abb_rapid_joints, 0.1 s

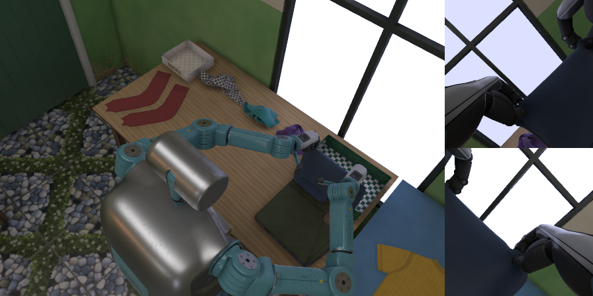R joints 63 44 -55 93 27 -55 47, 661 -253 287, 41 2 -91, 91 3 41, 0, tips 14 44 122, 22 57 125, 5 57 125. L joints 76 1 -73 70 13 -68 66, 656 -53 287, 41 -4 -91, -91 9 -41, 1, tips 17 -42 123, 21 -59 126, 4 -57 125. Torso joints 362. Base. Camera -239 -433 1538, 42 40 -82, 72 -69 3
T_ROB_R: MoveAbsJ [63.5,43.6,-55.0,93.3,26.9,-55.4,47.1], vmax, fine, tool0;
T_ROB_R: g_MoveTo 0.0;
T_ROB_R: Set_thumb [14.0,44.1,122.1];
T_ROB_R: Set_index [22.2,56.8,124.7];
T_ROB_R: Set_middle [4.9,56.7,125.1];
T_ROB_L: MoveAbsJ [76.3,1.0,-73.0,70.1,12.5,-67.7,66.0], vmax, fine, tool0;
T_ROB_L: g_MoveTo 1.5;
T_ROB_L: Set_thumb [16.6,-41.7,122.7];
T_ROB_L: Set_index [20.9,-58.9,125.6];
T_ROB_L: Set_middle [3.6,-57.4,124.7];
Set_torso [361.9];
Set_base [0.0,0.0,0.0];

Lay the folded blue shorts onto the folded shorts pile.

T_ROB_R: MoveAbsJ [60.9,45.2,-54.5,96.4,24.9,-55.2,49.3], vmax, fine, tool0;
T_ROB_R: Set_thumb [19.6,75.1,104.1];
T_ROB_R: Set_index [19.5,33.6,113.0];
T_ROB_R: Set_middle [5.1,44.2,118.6];
T_ROB_L: MoveAbsJ [74.6,1.8,-73.6,73.4,10.6,-69.7,67.7], vmax, fine, tool0;
T_ROB_L: g_MoveTo 0.0;
T_ROB_L: Set_thumb [20.4,-74.2,104.4];
T_ROB_L: Set_index [19.6,-33.0,112.9];
T_ROB_L: Set_middle [4.3,-44.8,118.4];
Set_base [0.2,-0.2,0.0];
